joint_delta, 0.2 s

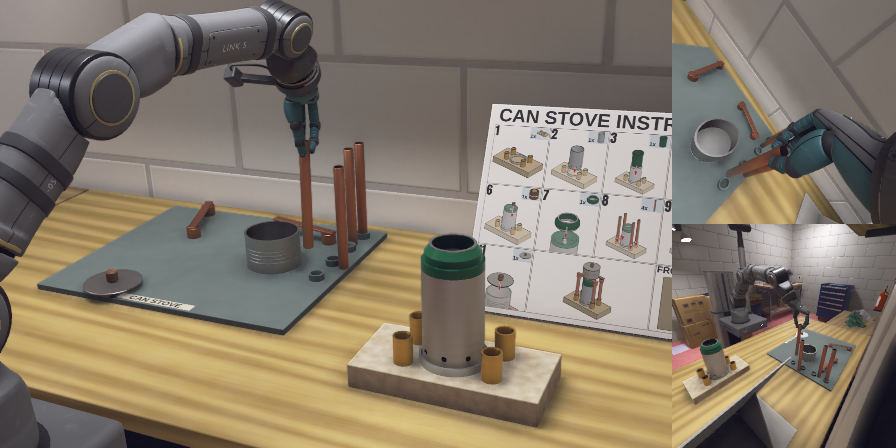R joints 13 42 2 51 16 54 -30, 661 -69 218, 0 0 -100, 98 21 0, 7, tips 12 27 104, 20 47 106, 3 46 105. Torso joints 525. Base. Camera -420 -670 573, 83 43 -36, 44 -90 -5

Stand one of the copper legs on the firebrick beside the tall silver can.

R508435468582494460559493t503517494i497488495m500495498
